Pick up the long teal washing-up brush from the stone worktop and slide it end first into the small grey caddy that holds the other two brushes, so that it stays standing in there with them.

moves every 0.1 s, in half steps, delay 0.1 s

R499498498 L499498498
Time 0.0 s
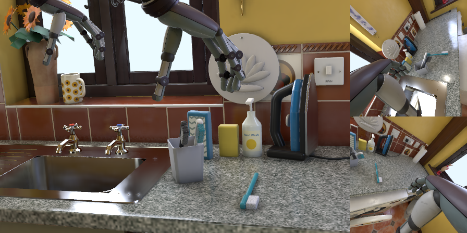C513 R506534453500600500589500546114t515476637i521609641m504609641r487610636l472611618e421485370 L438526547500600500411500454114t515524637i521391641m504391641r487390636l472389618e333485493

hold
Li501500500r500512501l500503502
Li502500500m501500500r501549491l498528508
Li502500500m502500500r502571464l501567494
Lr504558438l505575459
Li501500500r502527452l506544439
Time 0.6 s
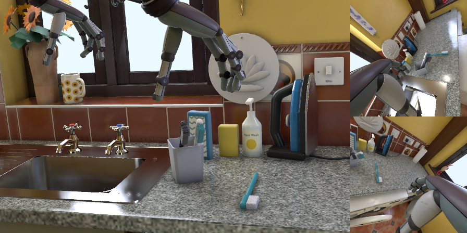C513 R506534453500600500589500546114t515476637i521609641m504609641r487610636l472611618e421485371 L438526547500600500411500454114t515525637i523391641m505391641r489442624l471425626e334485493

hold
Lr501501492l501497482
Lt500499500i500501500m500501500r500499494l501499495
L510504497500502500500t500489502i500512500m500512500
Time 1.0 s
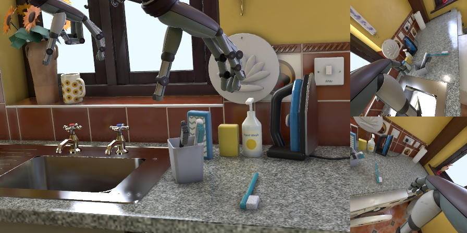C513 R506534453500600500589500546114t515476637i521609641m504609641r487610636l472611618e421485371 L438526547500600500411500454114t515525637i524391641m506391641r491469575l477469565e334485493

L529514492500508503500t500486502
L557526489500514503500t500485502i500511500m500512500
L582538485499518506500i500511500m500512500
L601546480499522506500i500512500m500512500
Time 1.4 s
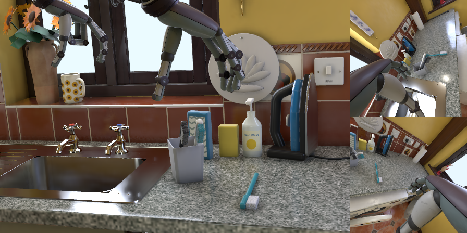C513 R506534453500600500589500546114t515476637i521609641m504609641r487610636l472611618e421485370 L442527546499600500410499457094t515512639i524403641m506403641r491468571l477469563e336485495

L613554476501524504500i500511500m500512500
L619558474500526503500t500495498i500511500m500510500
L620562472501526502500t500491499i500505500m500505500
L622562468501528502500t500489500i500504500m500503500
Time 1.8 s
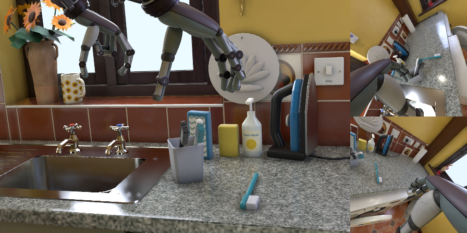C513 R506534453500600500589500546114t515476637i521609641m504609641r487610636l472611618e421485370 L459536543496600500405496469072t515506640i524418641m506418641r491468571l477469563e350485504

L620564465503528500500t500497500i500503499m500503499r500500499
L617566465504526499500t500485500i499511498m500510498r500500497l500499498
L614568464504526499500t500498500i500501500m501500500r501500500l500499500
L613570463506524498500t500488499i500504500m500504499r500500499l500500499
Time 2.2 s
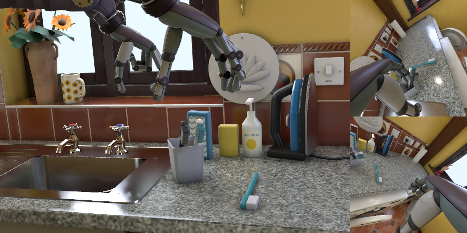C513 R506534453500600500589500546114t515476637i521609641m504609641r487610636l472611618e421485370 L479546538494600502402494484055t515494640i523425640m506425640r491468569l477468562e366488512

L612574461506524498500t500505500i501494501m500495501r500500502l500500501
L611578460505524496500r500500501
L607580462505524496500
L602584461506524495500i500499500
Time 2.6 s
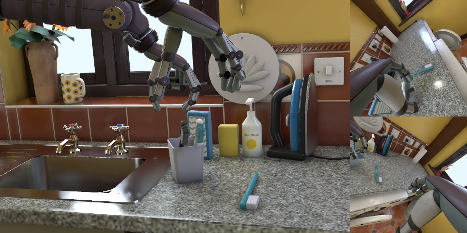C513 R506534453500600500589500546114t515476637i521609641m504609641r487610636l472611618e421485370 L497558532495600505400495497054t515492640i524423640m506423640r491468570l477468562e383494517

L599588461506524495500
L593594460506524495500
L591598460508524494500
L586602464508522494500
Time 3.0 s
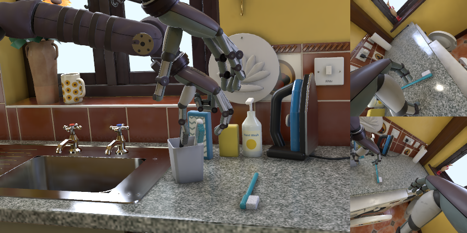C513 R506534453500600500589500546114t515476637i521609641m504609641r487610636l472611618e421485370 L512570527497600509400496509057t515494640i524422641m506422640r492468570l477468562e398502519

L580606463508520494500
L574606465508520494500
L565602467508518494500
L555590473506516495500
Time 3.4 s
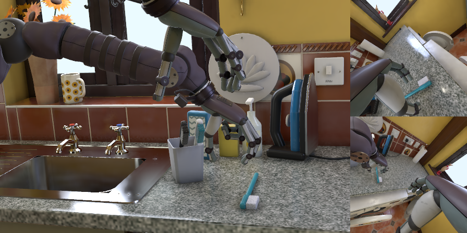C513 R506534453500600500589500546114t515476637i521609641m504609641r487610636l472611618e421485370 L528589520501599513403498522057t515494640i524422641m506422640r492468570l477468562e412513518

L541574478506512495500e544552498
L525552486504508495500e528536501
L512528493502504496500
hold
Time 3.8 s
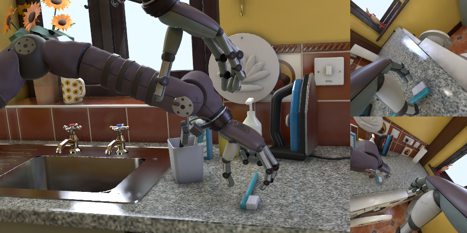C513 R506534453500600500589500546114t515476637i521609641m504609641r487610636l472611618e421485370 L536602517504599516405499530057t515494640i524422641m506422640r492468570l477468562e420521517

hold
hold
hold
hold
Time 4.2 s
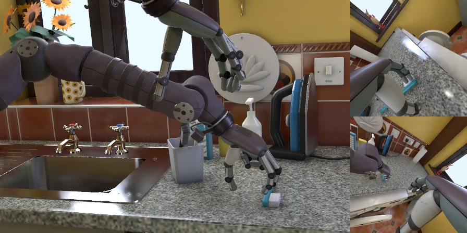C513 R506534453500600500589500546114t515476637i521609641m504609641r487610636l472611618e421485370 L537604516505598516405500530057t515494640i524422641m506422640r492468570l477468562e421522517

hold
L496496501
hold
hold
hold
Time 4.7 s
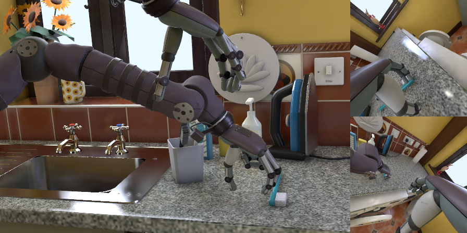C513 R506534453500600500589500546114t515476637i521609641m504609641r487610636l472611618e421485370 L537604516505598517405500530057t515494640i524422641m506422640r492468570l477468562e421522517

L500498500
L513498500
L530498502
L551500504
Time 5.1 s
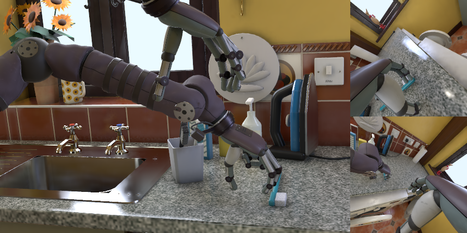C513 R506534453500600500589500546114t515476637i521609641m504609641r487610636l472611618e421485370 L538604517505598517405500530057t515494640i524422641m506422640r492468570l477468562e421522517

L565500505
L573504506500498500500
L571510506t500498500
L551526506t500491499i499504499m500504499r500500499l500500499
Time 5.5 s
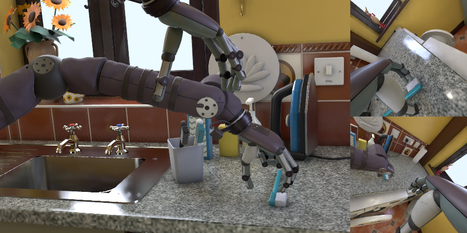C513 R506534453500600500589500546114t515476637i521609641m504609641r487610636l472611618e421485370 L549604517505599516405500530057t515494640i524422641m506422640r492468570l477468562e429532514

L526538505t500495500i500505500m500504500r499500500l501500500
L510538503m500504500
L501532502t500496500i500502500m500502500r500500499
L498520501t501480497i499509498m500509497r500499497l500500497
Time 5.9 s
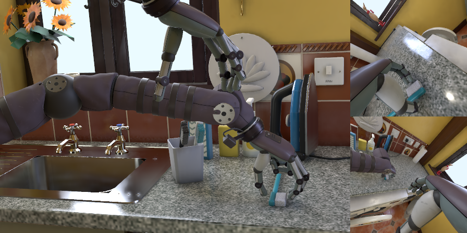C513 R506534453500600500589500546114t515476637i521609641m504609641r487610636l472611618e421485370 L554610518505599516405500530047t515488640i524427640m506426640r491468570l478468562e435542510

Lt500499500i500503500m500502500r501500500l499500500
Lt501488497i499510498m500510498r500500499l499500498
L497500500t500498500i500501500m500500501r500501502l500500502
Lt501480495i499507498m500507498r500500498l500500499
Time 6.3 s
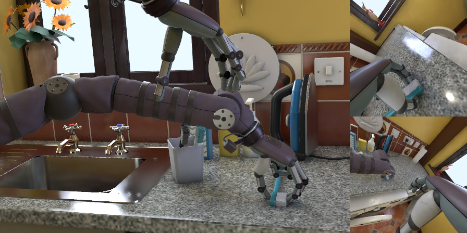C513 R506534453500600500589500546114t515476637i521609641m504609641r487610636l472611618e421485370 L554612518505598517404500530034t516481639i523432640m506432639r491467568l477468561e435543510

Lt503466489i498514496m500513495r500500496l500499497
Lt503462487i498518495m500517494
Lt503462487i498520494m499519493r500499496l500499497
Lr500499497l500499497
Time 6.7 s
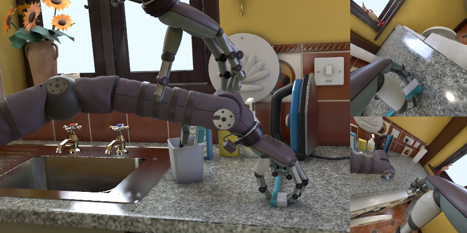C513 R506534453500600500589500546114t515476637i521609641m504609641r487610636l472611618e421485370 L554612518505598517404500530032t516478639i523431640m507431639r491468565l478467558e435543510

Lr500499497l500499497
Lr500499497l500499497
hold
Lr500499497l500499497
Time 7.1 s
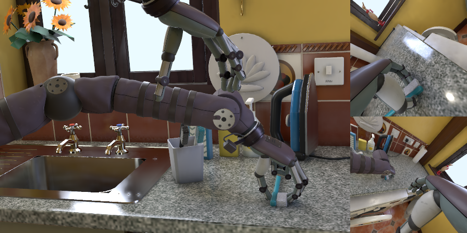C513 R506534453500600500589500546114t515476637i521609641m504609641r487610636l472611618e421485370 L554612518505598517404500530032t515478639i523432640m506432639r491466561l478466554e435544510

hold
L496494501497498500500
L496482501493496498500r500498499
L495466506485490494500
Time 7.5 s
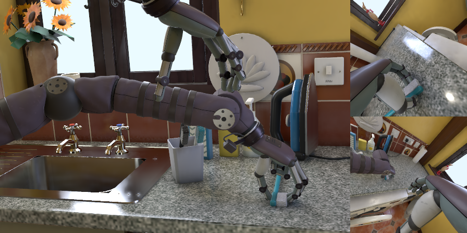C513 R506534453500600500589500546114t515476637i521609641m504609641r487610636l472611618e421485370 L554612518505599516404500529032t515478639i523432640m506432639r491465558l477465552e435543510

L491446512478486492500
L486428521471482489500
L479410532465478487500
L473398544462474487500
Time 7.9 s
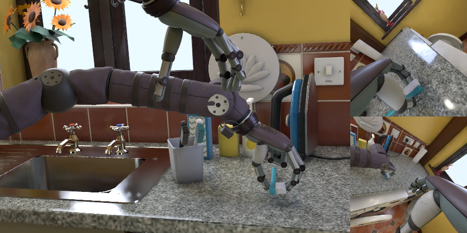C513 R506534453500600500589500546114t515476637i521609641m504609641r487610636l472611618e421485370 L553603520509600504403507521032t515478639i523432640m506432639r491463558l477465552e433540513

L469390552459472486500
L463388559459472486500
L456386564459472486500
L450386569461472485500
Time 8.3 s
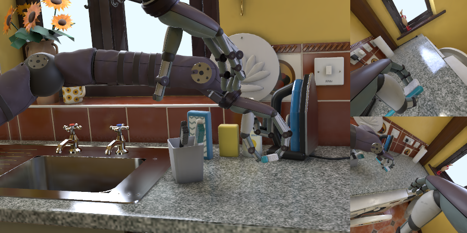C513 R506534453500600500589500546114t515476637i521609641m504609641r487610636l472611618e421485370 L549586527517597484402518503032t515478639i523432640m506432639r491463558l478465552e424531522

L445384573462472487500e426458552
L442386575462470487500
L439390578460470488500
L435396576460470488500
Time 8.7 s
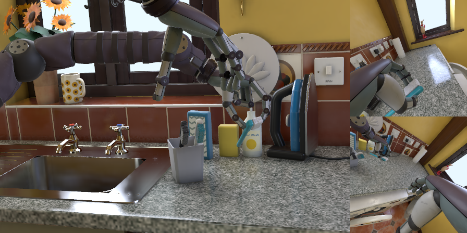C513 R506534453500600500589500546114t515476637i521609641m504609641r487610636l472611618e421485370 L541568538529590468404524483032t515478639i523432640m506432639r491463558l477465552e412523530

L434402574459470486500
L432410573460472488500
L431416571460472488500
L430426570460472488500
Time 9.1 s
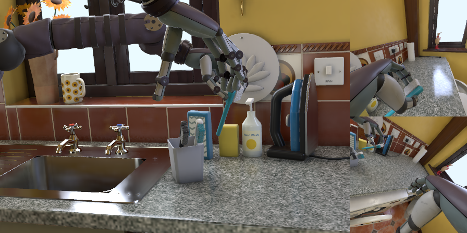C513 R506534453500600500589500546114t515476637i521609641m504609641r487610636l472611618e421485370 L532552550541579454411524461032t515478639i523432640m506432639r491463558l478465552e399517535

L430436567459472489500
L431446564458472492500
L434454562458472492500
L436464558459474493500
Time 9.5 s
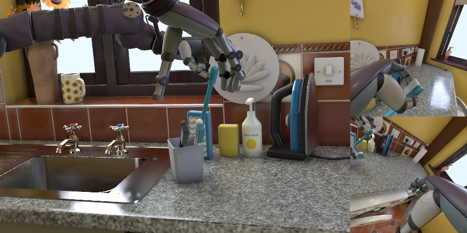C513 R506534453500600500589500546114t515476637i521609641m504609641r487610636l472611618e421485370 L521541560554564445420518443032t515478639i523432640m506432639r491463558l477465552e388513538

L441472554459476493500
L449478545465480494500
L459486535471484495500
L471490525479488496500
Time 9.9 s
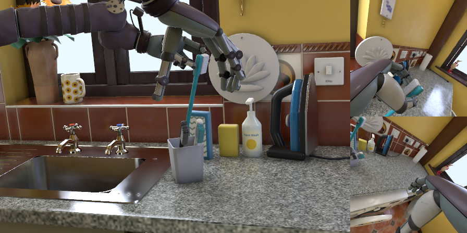C513 R506534453500600500589500546114t515476637i521609641m504609641r487610636l472611618e421485370 L513536569563550441429507430032t515478639i523432640m506432639r491463558l477465552e379510540

hold
L492496503
L496496498498500501500
hold
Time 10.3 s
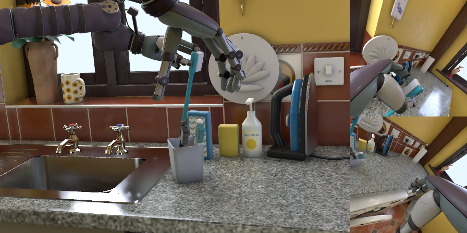C513 R506534453500600500589500546114t515476637i521609641m504609641r487610636l472611618e421485370 L511535571566545440432503427032t515478639i523432640m506432639r491463558l477465552e376509540

hold
L499498498500500500500
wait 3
L499498496
hold
hold
L499512496
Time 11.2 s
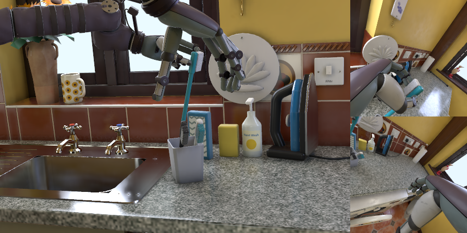C513 R506534453500600500589500546114t515476637i521609641m504609641r487610636l472611618e421485370 L511535571566545440432502427032t515478639i523432640m506432639r491463558l478465552e376509540

L499530493503500500500
L501552494
L499566496
L499580496
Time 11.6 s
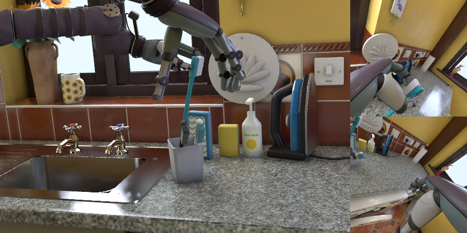C513 R506534453500600500589500546114t515476637i521609641m504609641r487610636l472611618e421485370 L511539570566545440432503427032t515478639i523432640m506432639r491463558l477465552e376510541

L498588497
L498590497
L498586497
L497574500
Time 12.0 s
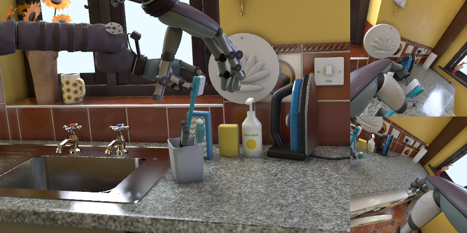C513 R506534453500600500589500546114t515476637i521609641m504609641r487610636l472611618e421485370 L511553570566546440432503427032t515478639i523432640m506432639r491463558l477465552e375514545

L499562498
L499548498
L498536497
L498522497
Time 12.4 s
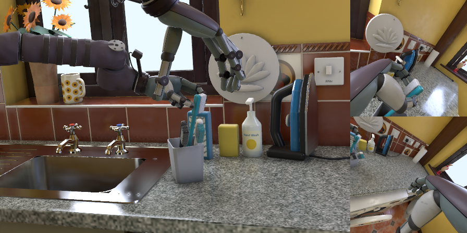C513 R506534453500600500589500546114t515476637i521609641m504609641r487610636l472611618e421485370 L511563570566546440432503427032t515478639i523432640m506432639r491463558l477465552e375519548

hold
hold
hold
L499498498t503471491i498515496m500514495
Lt501490498i499505499m500505499
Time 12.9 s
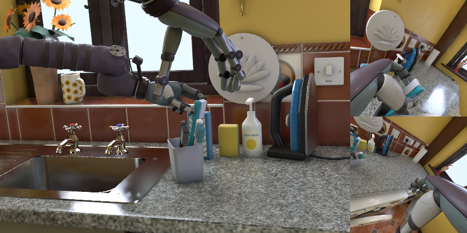C513 R506534453500600500589500546114t515476637i521609641m504609641r487610636l472611618e421485370 L511567570566546440432503427032t515478639i523432640m506432639r491463558l478465552e375521549

Lt500501500i500499500m500499500
Lt500503500i500497500m500497500
Lt500504500i500495500m500495500
Lt500510500i500493500m500493500r500502505l500502505
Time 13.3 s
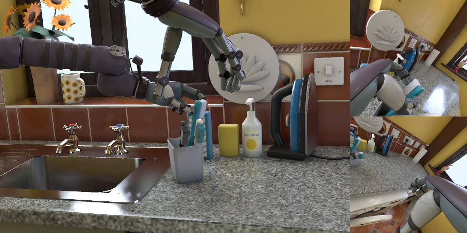C513 R506534453500600500589500546114t515476637i521609641m504609641r487610636l472611618e421485370 L511567570566546440432503427036t516481639i523429640m506430640r491463558l477465552e375521549

Li501496500m500496500r500504508
Lt499505500i501501500m500501500r500504508l500502506
Li500504500r500502506l500501506
Li500503500r500500504l500501505
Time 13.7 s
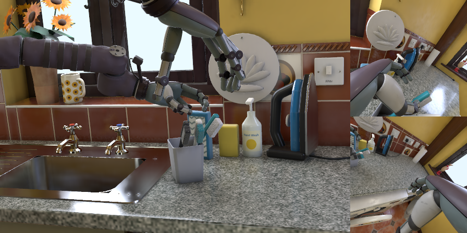C513 R506534453500600500589500546114t515476637i521609641m504609641r487610636l472611618e421485370 L511567570566546440432503427051t516490639i524424640m506424640r491467564l478467556e375521549

Lr500500503
hold
L497496500t500507500i500492500m500493500l500500501
L489492506t500512500i500487500m500488500e491504505
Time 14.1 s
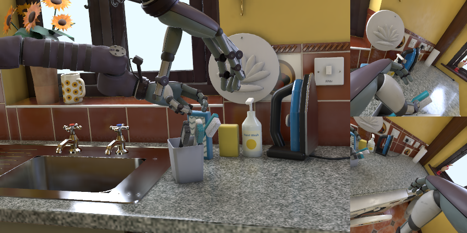C513 R506534453500600500589500546114t515476637i521609641m504609641r487610636l472611618e421485370 L511567570566546440432503427048t515490639i524427640m506427640r491468570l478468562e375521549

L479484516
L467470526
L459456535
L457434536
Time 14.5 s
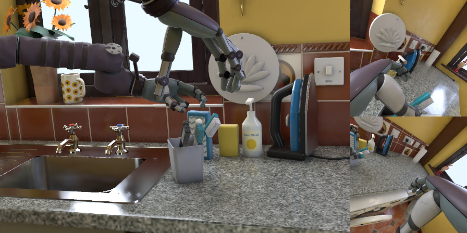C513 R506534453500600500589500546114t515476637i521609641m504609641r487610636l472611618e421485370 L508565573566546440432503427072t515501639i524414640m506415640r491468570l478468563e373521550

L460422533
L468418525
L477426516
L486450508
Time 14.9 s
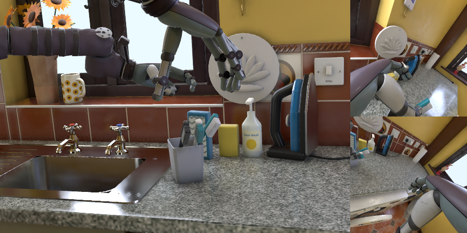C513 R506534453500600500589500546114t515476637i521609641m504609641r487610636l472611618e421485370 L502553579566546440432503427072t515501639i524414640m506415640r491468570l478468563e369517548

L494472502
hold
L499494498
hold
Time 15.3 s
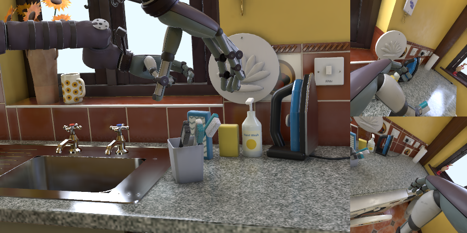C513 R506534453500600500589500546114t515476637i521609641m504609641r487610636l472611618e421485370 L501548580566546440432503427072t515501639i524414640m506415640r491468570l478468563e368515546

hold
hold
hold
hold
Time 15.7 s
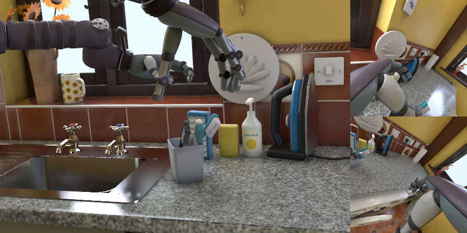C513 R506534453500600500589500546114t515476637i521609641m504609641r487610636l472611618e421485370 L501548580566546440432503427072t515501639i524414640m506415640r491468570l478468563e368515546

L498498497
hold
hold
hold
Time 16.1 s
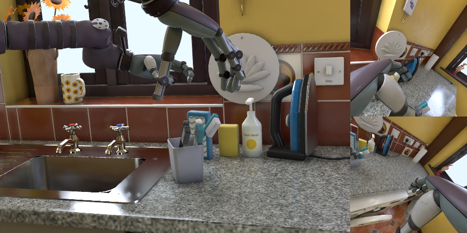C513 R506534453500600500589500546114t515476637i521609641m504609641r487610636l472611618e421485370 L501548580566546440432503427072t515501639i524414640m506415640r491468570l478468563e368515546

done
